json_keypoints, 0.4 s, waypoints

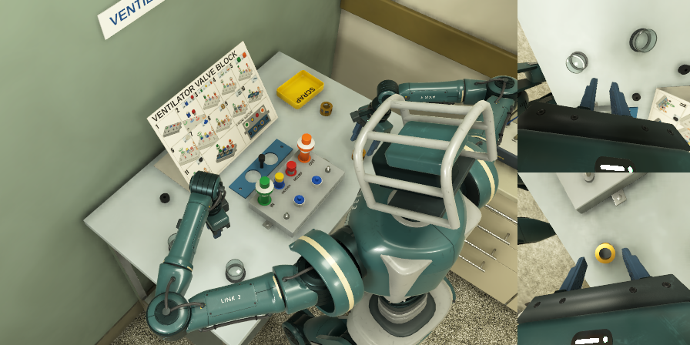R 384 -270 69, 1 25 -97, 100 0 1, 64. L 364 300 154, 0 0 -100, 100 -5 0, 24. Base. Camera -213 564 1299, 47 -33 -82, -59 -81 -1
{"right": {"points": [382.8, -300.6, 185.6, 341.7, -270.4, 69.1, 426.0, -270.5, 69.8]}, "left": {"points": [364.9, 300.4, 274.0, 386.3, 299.1, 153.9, 342.6, 301.1, 154.1]}, "base": [0.0, 0.0, 0.000]}

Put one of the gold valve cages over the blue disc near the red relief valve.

{"right": {"points": [385.6, -298.4, 135.3, 344.5, -268.2, 18.8, 428.8, -268.3, 19.5]}, "left": {"points": [365.4, 299.8, 273.4, 386.7, 298.9, 153.3, 343.0, 300.8, 153.5]}, "base": [-0.1, 0.0, 0.000]}
